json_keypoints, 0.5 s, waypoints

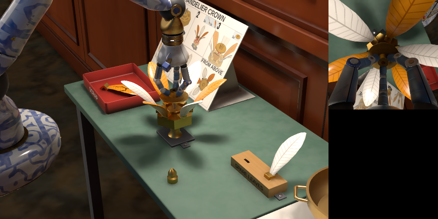R 561 -58 959, -1 0 -100, -38 93 0, 22, tips 0 -18 146, 17 9 145, -17 9 146. Base. Camera -54 -1323 1694, 36 79 -49, 90 -44 -4
{"arm": {"points": [561.7, -57.2, 1079.3, 568.9, -77.0, 959.3, 553.2, -38.2, 959.3], "thumb": [0.0, -18.5, 145.6], "index": [16.6, 9.5, 145.3], "middle": [-16.9, 9.3, 146.2]}, "base": [0.0, 0.0, 0.000]}

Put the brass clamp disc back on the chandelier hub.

{"arm": {"points": [560.2, -58.3, 1077.1, 565.5, -70.1, 957.0, 555.4, -45.1, 957.2], "thumb": [0.0, -4.6, 139.0], "index": [1.3, 1.5, 136.7], "middle": [0.2, -2.3, 136.2]}, "base": [0.2, 0.0, 0.000]}
